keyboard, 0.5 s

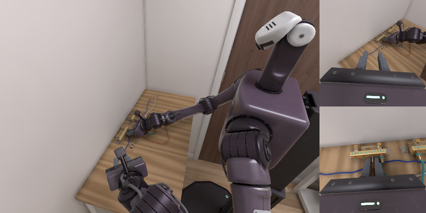R -155 700 644, -73 66 20, 26 0 96, 10. L -119 493 325, -38 50 78, 90 0 44, 28. Base. Camera 730, 2 61 79, 100 -3 0

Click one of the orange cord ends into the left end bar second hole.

R> r3 i1 j4 x10
